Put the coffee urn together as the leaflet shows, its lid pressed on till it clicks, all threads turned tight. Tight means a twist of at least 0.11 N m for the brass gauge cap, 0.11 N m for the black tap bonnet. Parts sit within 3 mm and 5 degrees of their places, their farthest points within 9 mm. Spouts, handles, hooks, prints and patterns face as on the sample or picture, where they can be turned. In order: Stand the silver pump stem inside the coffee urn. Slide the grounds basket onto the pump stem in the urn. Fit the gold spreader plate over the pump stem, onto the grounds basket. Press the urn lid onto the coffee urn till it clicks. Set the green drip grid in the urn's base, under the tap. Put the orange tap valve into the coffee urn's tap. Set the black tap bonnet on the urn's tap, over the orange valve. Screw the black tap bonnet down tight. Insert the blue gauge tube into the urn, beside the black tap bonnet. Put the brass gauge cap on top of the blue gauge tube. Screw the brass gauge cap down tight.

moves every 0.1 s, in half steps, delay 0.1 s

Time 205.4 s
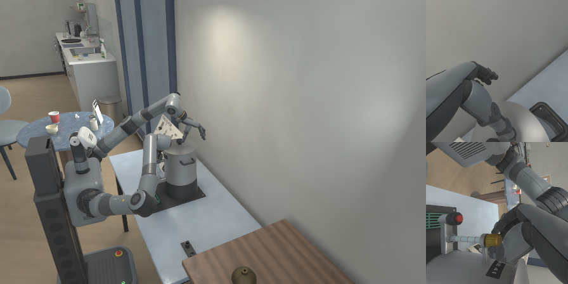C528 R423713596524582552409500542021t516528623i525566624m506564623r487540563e429699482 L473687607500600500408500461096t517513622i529394623m506393625r482393621e379681631

R493500503500568500500t504524492i499488497m500489496r500500497e462456469
R493502503500564500500t504522493i499489497m500490496r500500497
R495502504499560498500t504519494i499491498m500492497
R495502504499560498500t503517495i499492498m500493497r500501498
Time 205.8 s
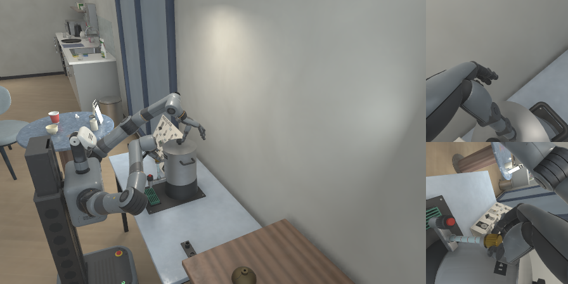C528 R423712596546582534440500580021t516527623i525566624m506564624r487540560e422691475 L473687607500600500408500461096t517513622i529394623m506393625r482393621e379680631

R495502504500564500500t503515496i499493498m500494498r500501498
R496502506500568500500t503513496
R498504505499572498500t503513497i499493499m500494498r500501499
R499504507499572498500t502510498i500495499m500496499e493452564
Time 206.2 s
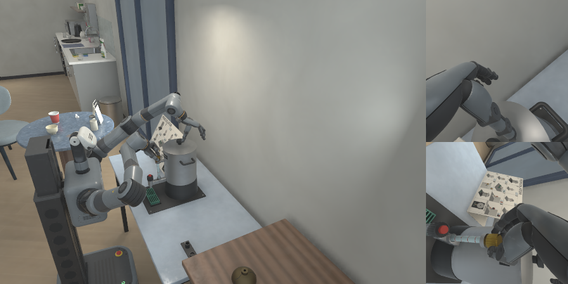C528 R422712597556582510483500599022t516527623i525566624m506564624r487541557e420684480 L473687607500600500408500461096t517513622i529394623m506393625r482393621e379681631

R498502505501560497500t500503500i500498500m500498500
R499502503499544498500t499500500i500501500m500501500r500499501
R501502502499524498500t500499500m500501500
Rt501499500i500502500m500502500
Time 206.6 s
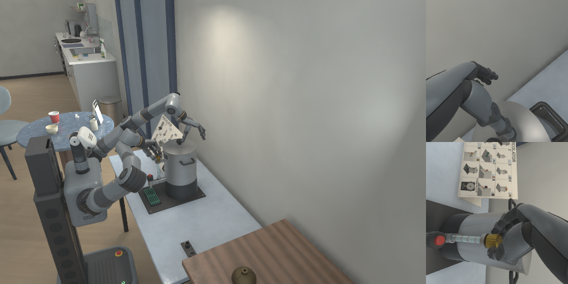C528 R422712597556582488521500598025t515526623i525567625m506566625r487541558e419676492 L473687607500600500408500461096t517513622i529394623m506393625r482393621e379681631

Rt501498500i500503500m500502500
Rt501497500i500504500m500503500
R500500500m500503500
Ri500501500m500504500r500500504
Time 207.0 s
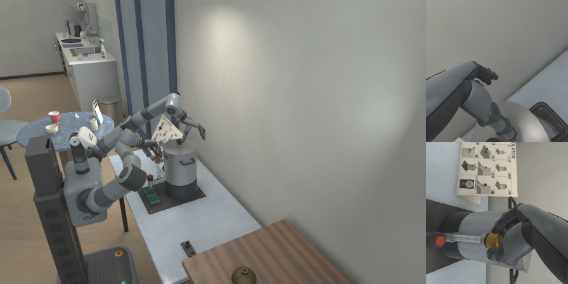C528 R422713597556582487523500597030t516523623i526571625m506568625r487541558e419675493 L473687607500600500408500461096t517513622i529394623m506393625r482393621e379681631

R500500500500494500500r500499506
R499498498500480500500r500499506
R501498497501460502500r500500504
R501498493501442502500r500500503
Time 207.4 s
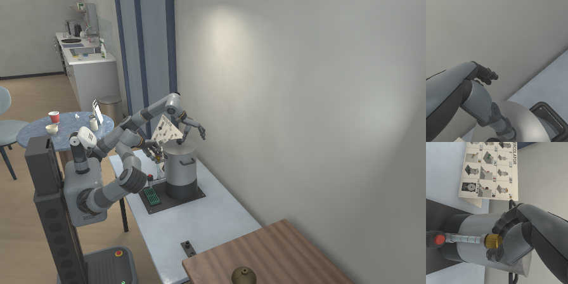C528 R422712597557582493513500599033t516522623i526571625m506572625r487540564e419677491 L472687607500600500408500461096t517513622i529394623m506393625r482393621e379681631

R500498491500432500500e500540435
R501500493500430500500r500500501e497536444
R500500496501432502500
R502500495501436502500
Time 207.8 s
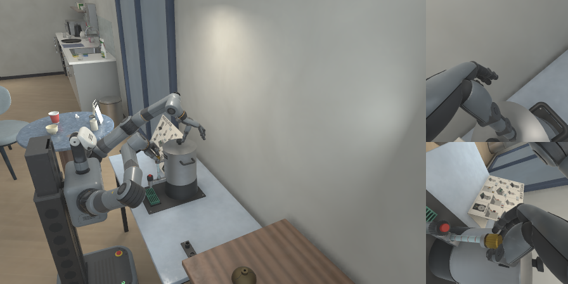C528 R422712597554582520464501593033t516522623i526571625m506572625r487540566e420685479 L473687607500600500408500461096t517513622i529394623m506393625r482393621e379681631

R505498496502440499500
R505500496500440500500
R505500496500438500500
R505500496500432500500e531532526
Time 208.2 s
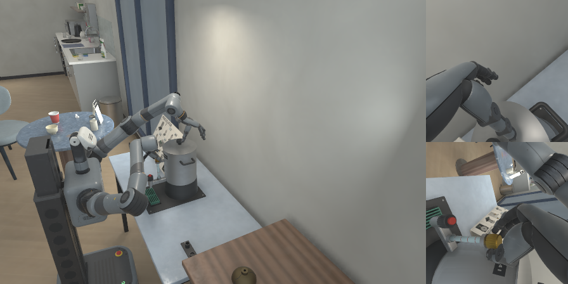C528 R422712596539582542427500568033t516522623i526571625m506572625r487540567e422692475 L473687607500600500408500461096t517513622i529394623m506393625r482393621e379681631

R505500498500428500500t500505500i500496500m500495500
R505500498500426500500
R506502499498434501500i500495500m500495500e533526560
R504502500497448499500t500501500i500499500m500499500
